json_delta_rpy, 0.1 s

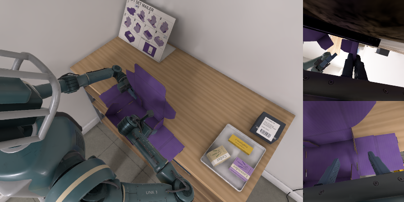R 405 -111 965, 54 -1 -84, -2 -100 0, 70. L 524 101 885, -13 -96 -23, 99 -13 -5, 6. Base. Camera 126 -406 1811, 39 38 -84, 68 -74 -2

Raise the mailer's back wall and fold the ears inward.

{"right": {"position": {"x": -10.0, "y": 0.2, "z": -10.2}, "rotation": {"roll": 0.0, "pitch": 0.1, "yaw": -1.5}}, "left": {"grip": 0.00}}
